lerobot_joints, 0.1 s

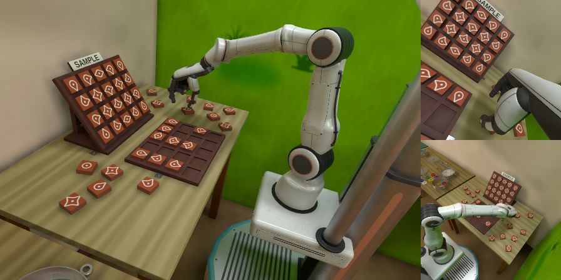R joints 28 6 107 20 40 -58, 616 -202 84, 4 -1 -100, 100 -1 4, 36, tips 21 27 176, 21 106 178, 9 62 105, -14 57 94, -30 55 84. Torso joints 327. Base. Camera 229 802 602, 19 -82 -55, -94 -31 14
{"j1.pos": 28.2, "j2.pos": 5.8, "j3.pos": 107.3, "j4.pos": 20.0, "j5.pos": 40.3, "j6.pos": -58.4, "grip.pos": 26, "thumb_x.pos": 21.5, "thumb_y.pos": 27.0, "thumb_z.pos": 176.2, "index_x.pos": 21.1, "index_y.pos": 106.1, "index_z.pos": 178.3, "middle_x.pos": 9.2, "middle_y.pos": 61.6, "middle_z.pos": 105.0, "ring_x.pos": -13.9, "ring_y.pos": 56.7, "ring_z.pos": 93.5, "little_x.pos": -30.0, "little_y.pos": 55.3, "little_z.pos": 84.3, "t1.pos": 326.6, "forward.pos": 0.0, "left.pos": 0.0, "turn_left.pos": 0.0}

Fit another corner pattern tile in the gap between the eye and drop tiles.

{"j1.pos": 28.2, "j2.pos": 5.9, "j3.pos": 107.2, "j4.pos": 20.1, "j5.pos": 40.5, "j6.pos": -58.6, "grip.pos": 26, "thumb_x.pos": 21.4, "thumb_y.pos": 26.8, "thumb_z.pos": 176.2, "index_x.pos": 21.1, "index_y.pos": 106.0, "index_z.pos": 178.3, "middle_x.pos": 9.2, "middle_y.pos": 61.7, "middle_z.pos": 105.3, "ring_x.pos": -13.9, "ring_y.pos": 56.7, "ring_z.pos": 93.4, "little_x.pos": -29.5, "little_y.pos": 55.1, "little_z.pos": 84.4, "t1.pos": 326.6, "forward.pos": 0.2, "left.pos": -53.2, "turn_left.pos": 0.0}
